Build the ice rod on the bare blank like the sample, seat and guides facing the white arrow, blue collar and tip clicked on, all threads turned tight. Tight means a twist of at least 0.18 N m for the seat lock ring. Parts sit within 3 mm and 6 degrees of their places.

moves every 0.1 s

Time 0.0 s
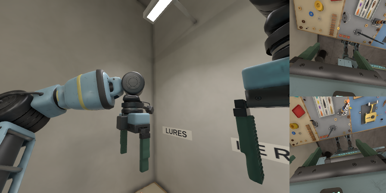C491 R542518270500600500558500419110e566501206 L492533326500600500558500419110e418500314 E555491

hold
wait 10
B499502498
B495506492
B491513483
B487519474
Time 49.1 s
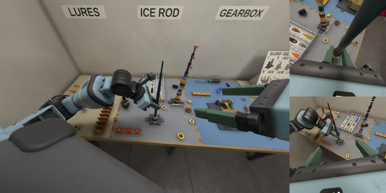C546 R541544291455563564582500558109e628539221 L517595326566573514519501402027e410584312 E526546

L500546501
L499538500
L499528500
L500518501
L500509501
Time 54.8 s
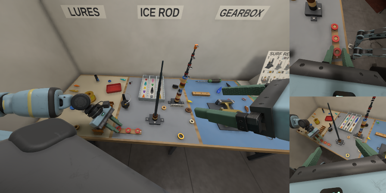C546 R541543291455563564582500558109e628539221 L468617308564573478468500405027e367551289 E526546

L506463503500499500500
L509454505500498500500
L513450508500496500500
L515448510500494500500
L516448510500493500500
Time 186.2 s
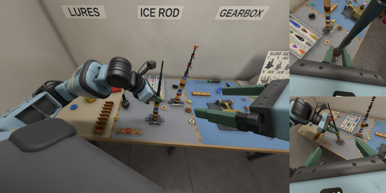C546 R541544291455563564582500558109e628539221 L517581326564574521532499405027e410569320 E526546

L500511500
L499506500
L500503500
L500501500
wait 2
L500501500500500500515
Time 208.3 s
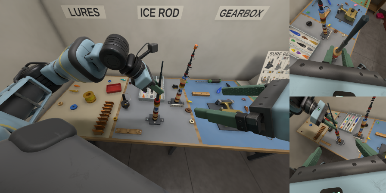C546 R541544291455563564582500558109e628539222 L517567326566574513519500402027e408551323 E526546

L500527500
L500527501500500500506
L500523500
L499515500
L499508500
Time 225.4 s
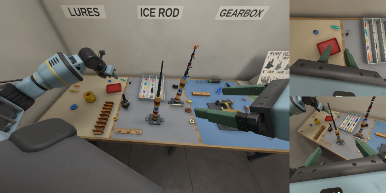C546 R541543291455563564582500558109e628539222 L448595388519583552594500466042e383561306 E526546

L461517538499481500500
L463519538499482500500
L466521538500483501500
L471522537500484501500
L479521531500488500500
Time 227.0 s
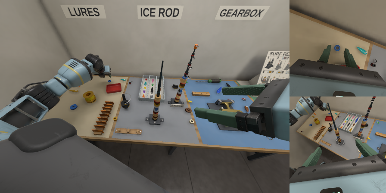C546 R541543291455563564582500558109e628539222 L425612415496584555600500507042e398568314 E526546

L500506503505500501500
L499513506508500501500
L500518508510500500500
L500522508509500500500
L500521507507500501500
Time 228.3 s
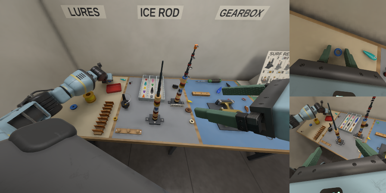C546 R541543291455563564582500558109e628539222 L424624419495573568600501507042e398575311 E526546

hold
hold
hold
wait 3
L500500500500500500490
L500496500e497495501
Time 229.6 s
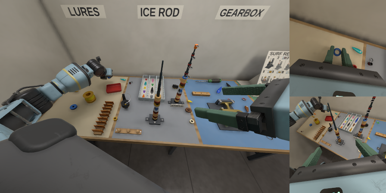C546 R541543291455563564582500558109e628539222 L431609413500573568600501499024e392569310 E526546

L530465469500512500500
L532466468500513500500
L533466468500514500500
L533466469500515500500e490485497
L533465468499516500500
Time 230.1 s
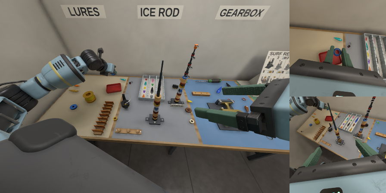C546 R541543291455563564582500558109e628539222 L448590396517573566597501474024e385563307 E526546

L533465468499517500500
L533464468500517500500
L532463469500517500500
L532463469499516500500
L532463469500516500500
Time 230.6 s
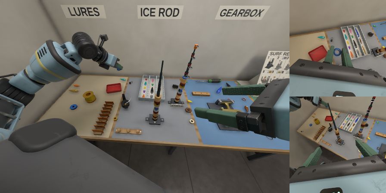C546 R541543291455563564582500558109e628539222 L465571379536573558585501447024e385558308 E526546

L531464468500516500500
L531465468500516500500
L532465468500516500500e515491513
L533466467499515500500
L533466467499514500500
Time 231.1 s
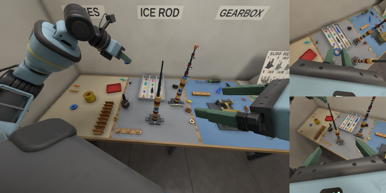C546 R541543291455563564582500558109e628539222 L480554364549573547568501427024e392554315 E526546

L533468466500514500500
L534469465500514500500
L534471465500513500500
L535473465500512500500
L535475464500512500500
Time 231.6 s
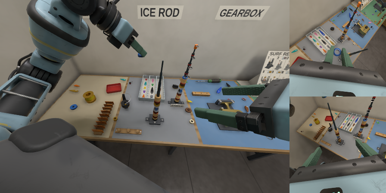C546 R541543291455563564582500558109e628539222 L501536343560573532546501411024e409548324 E526546

L535478463500511500500
L534481465500510500500
L530487470500508500500
L522496477500506500500
L513502486e509497501
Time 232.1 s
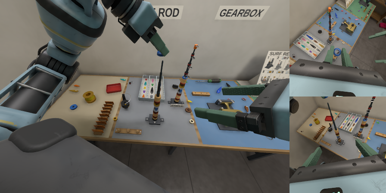C546 R541543291455563564582500558109e628539222 L515529328564574523533501406024e426541328 E526546

L505505495
L501505499
hold
hold
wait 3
L500501501
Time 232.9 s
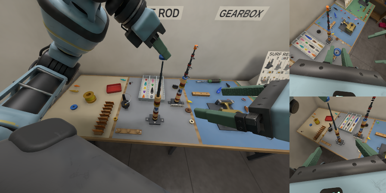C546 R541544291455563564582500558109e628539221 L517531327564573522533501405024e427542328 E526546

L501503501
L501506500
L500510500
L500518500
L500528500
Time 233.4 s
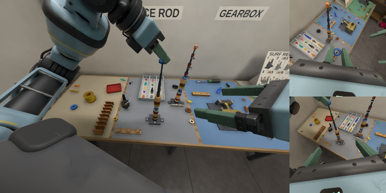C546 R541544291455563564582500558109e628539222 L517536327564573523533501405024e425545328 E526546

L500538500
L499544501
L500546501
L500542500
L500534499
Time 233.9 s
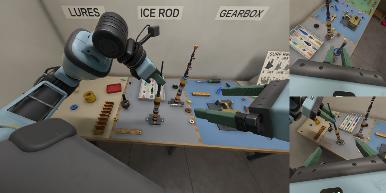C546 R541544291455563564582500558109e628539221 L517558327564573522532501405024e418559325 E526546

L500525500
L500514501
L500508500
hold
hold
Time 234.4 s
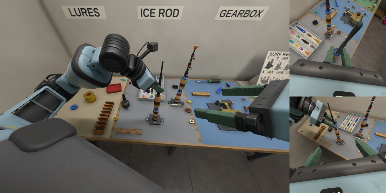C546 R541544291455563564582500558109e628539221 L517566327564573523532501405024e416564323 E526546

hold
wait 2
L500501499499500500500
L501503499
L501506499499500501500
L500508500
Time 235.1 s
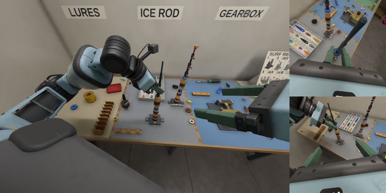C546 R541544291455563564582500558109e628539221 L517568327563574522532500405024e416564323 E526546

L500511500
L500515500
L500514500
L500512500
L500510500
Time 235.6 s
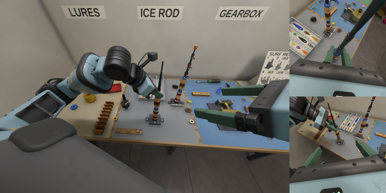C546 R541544291455563564582500558109e628539222 L517573327564574522532500405024e414568322 E526546

L500512500
L500514500
L500516500
hold
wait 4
L500512500
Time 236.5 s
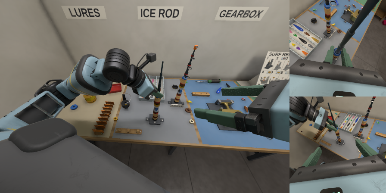C545 R541544291455563564582500558109e628539222 L517574327565572523532501405024e413568321 E526546

L500508500
L500505500
L500502500
L500500500
L500499500
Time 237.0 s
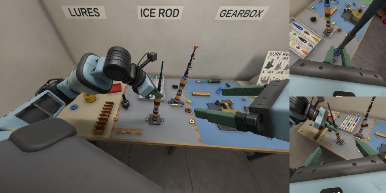C546 R541544291455563564582500558109e628539221 L517574327564574521532500405024e414568321 E526546

L500499500500500500500
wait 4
L500499500500500500515
hold
hold
hold
L500499500
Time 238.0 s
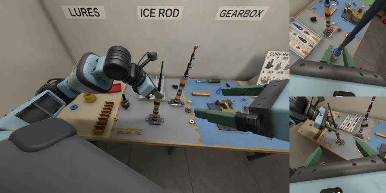C546 R541544291455563564582500558109e628539222 L517573327564574521532500405039e414568321 E526546

hold
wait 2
R504502501500500500460 L496500499
R510504502499500500460 L490499497
R521509503498500499460 L482496494501500500500
R533516505497500498460 L474494490e473490493
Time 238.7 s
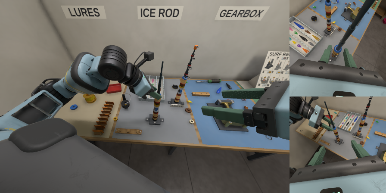C546 R545546292456564563582500558076e630541218 L513572325564574522532500405039e410567320 E526546

R543521506497501497460 L475486485500501501500
R547523507497501497473 L484472479499503501500
R549524507497501497500 L493461476500505501540
R549526506496501498500 L498455476500507501540
R549526506496501498500 L499452477500509500540
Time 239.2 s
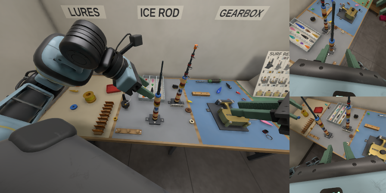C546 R570558295459570559582500557035e633547203 L505556315564574518526501403060e407556322 E526546

R548526506497502497500 L498450479500510500540
R548526505497502497500 L493450484500512499535
R548526504497502497500e501502486 L487452489500514498500
R548527504496502498500 L476460497500513496500
R547526504497502498500 L464475507500510494500
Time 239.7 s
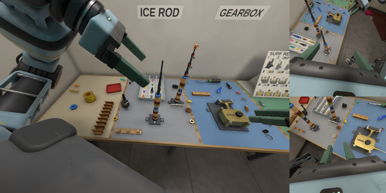C546 R595571298464575556584500554035e634550194 L499530308569572503504500400110e410545324 E526546

R547526504497502498500 L457494515500505494500
R547526504497503497500 L457511519500500494500
R543524503497503498500 L464519517500496496500e444517463
R535520502498502498500 L473520513500494497500e453507463
R530516502498502498500 L480519510500494498500e455496461
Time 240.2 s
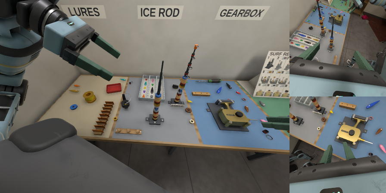C546 R619584300468578554586500551035e633553194 L479534316576565504505500400110e383553308 E526546

R528516502 L483518509499494498500e459489460
R530517503498502499500 L485515507500494498500e470490466
R533518503498502499500 L489513505500495499500e484502479
R537520503498502499500 L492512505500496500500e494512490
R542524503498503498500 L494509504500497500500e499516496
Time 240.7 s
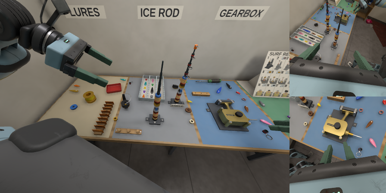C546 R636594302471580552587500548035e633556198 L472542319577563511514500401110e370552294 E526546

R545527503497503498500 L496505502500498500500
R546527504497503498500
R541526504498502498500 L499501500
R532523504498502499500
R521518504
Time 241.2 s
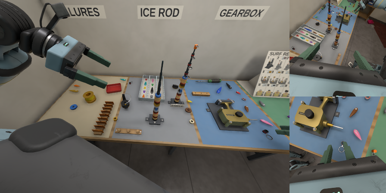C546 R658608304475583549589501545035e629560211 L471543320576563513516500401110e370555293 E526546

R511512504499501499500
R505507502
R501503501
hold
hold
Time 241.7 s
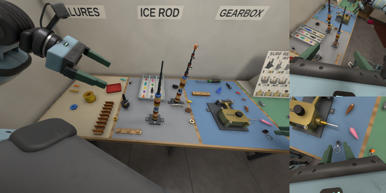C546 R661611305476584549590500544035e628561216 L471543320576563513516500401110e370555294 E526546

hold
hold
R499501502502500501500
R498503504504500502500
R497508507507499503500
R496513510509498504500
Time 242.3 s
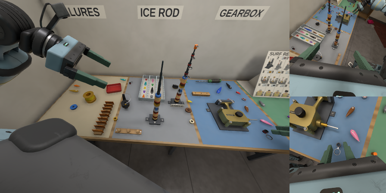C546 R660614307472579555589500545035e627562216 L471543320576563513516500401110e370555294 E526546

R495517510508498504500
R496519508506499503500
R497514505504500502500
R498509502
hold
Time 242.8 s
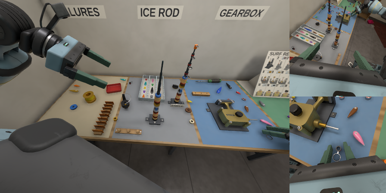C546 R658621310468573560589500546035e624568220 L471543320576563513516500401110e370555294 E526546

hold
hold
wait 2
R501500500500500500478
hold
hold
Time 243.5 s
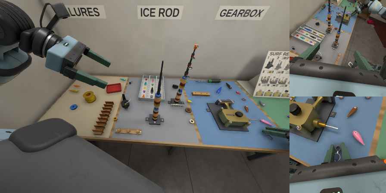C546 R658621310469573560589500546016e624568220 L471543320576563513516500401110e370555293 E526546

hold
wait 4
R499496500
R500489500
R497478498500498500500e507489490
R491464495500494500500e511484485
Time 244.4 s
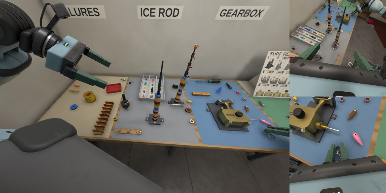C546 R657616310468573560588500547016e626566218 L471543320576563513516500401110e370555293 E526546

R482458492500490500500e511484482
R471458493500487500500e509486483
R463460498500487500500
R458463503500488501500
R457466506500490501500
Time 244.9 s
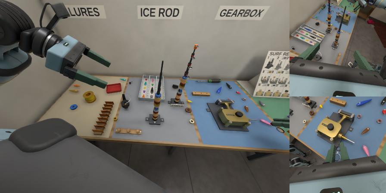C546 R644596308458574553578500563016e630559210 L471543320576563513516500401110e370555294 E526546

R457467509500492501500
R457468511500494500500
R455470512500495500500e500490506
R456471512501495501500e500488508
R456470512501496501500e498491512
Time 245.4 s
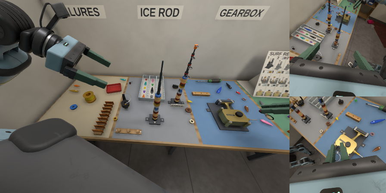C546 R620579312451574547570500572016e630554213 L471543320576563513516500401110e370555293 E526546

R455470512500497501500e497491515
R455471512500497500500
R456473512500497500500
R455472512
R454473511500498501500
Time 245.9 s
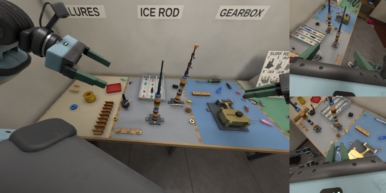C546 R594562319448573544565500576016e628549222 L471543320576563513516500401110e370555293 E526546

R454473511500497501500
R453473510e489485524
R453474510501498500500e489483521
R453474509e486484525
R453475508500498500500e484486525
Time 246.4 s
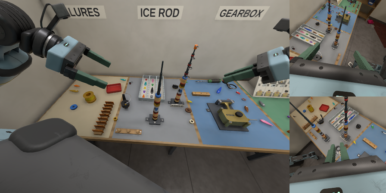C546 R569548324447573543562500578016e622542234 L471544320576563513516500401110e370555294 E526546

R452475507e483484524
R452476506500499500500
R451477505500498500500
R451476504
R451478503500498501500
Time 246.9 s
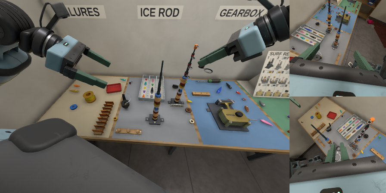C546 R543535327446574541560500580016e610532248 L471543320576563513516500401110e370555293 E526546

R451479502501498501500e475482521
R451480500501498500500e474479518
R452483498500497500500e473480517
R458489498
R470497498500498501500
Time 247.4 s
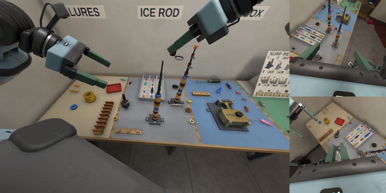C546 R517526327444573538557500582016e597523258 L471543320576563513516500401110e370555294 E526546

R484503498 L501500500
R494505499
R499504500
hold
hold
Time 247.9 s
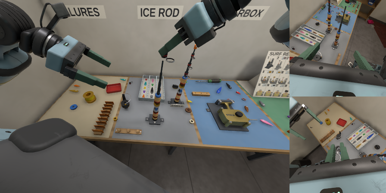C546 R513528326443573538556500583016e595524259 L471543320576563513516500401110e370555294 E526546

hold
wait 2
R499502500
R498505500
R498508499
R499512499
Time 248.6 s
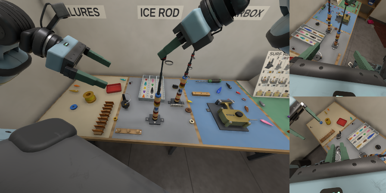C546 R512530326443573538556500583016e595525259 L471543320576563513516500401110e370555294 E526546

R500520500
R501529501
R500535500
R500536500500500499500e506516498
R500529500
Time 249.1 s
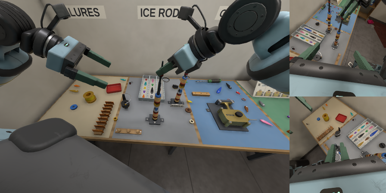C546 R513547326444573538556500583016e599534259 L471544320576563513516500401110e370556294 E526546

R500521500
R500514499
R500506500
R500502500
hold
hold
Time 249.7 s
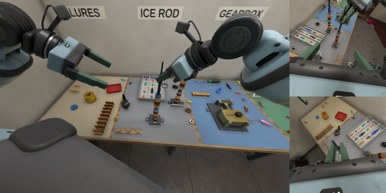C546 R513552326444573538556500583016e600538258 L471544320576563513516500401110e371556294 E526546

hold
R500500500
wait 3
R499501501499500499500
hold
R499502500499500499500
R500504500
R500508500
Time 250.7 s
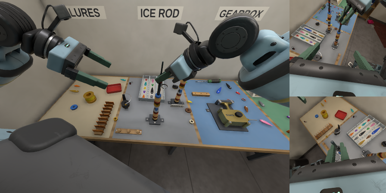C546 R512553326445575537556500583016e599538259 L471544320576563513516500401110e371556294 E526546

R500517500
R500525500499500500497
R500525500
R500521500500500500500
R500514500
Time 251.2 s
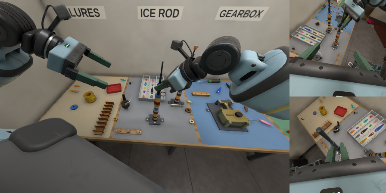C546 R512564326445575536556501583016e600544258 L471544320576563513516500401110e371556294 E526546

R500508500
R500503500500504500500e504496498
R501502500500508500500e503493499
R501502500500512499500
R501502501499515499500
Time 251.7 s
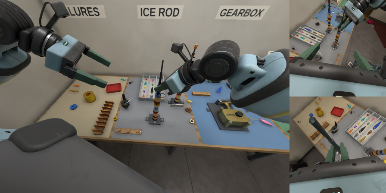C546 R512564326449574543564500577016e601542257 L471543320576563513516500401110e370554293 E526546

R501502501499517500500
R501501500499517500500
R501501500499516500500
R500501500499516500500
R501501500500516500500
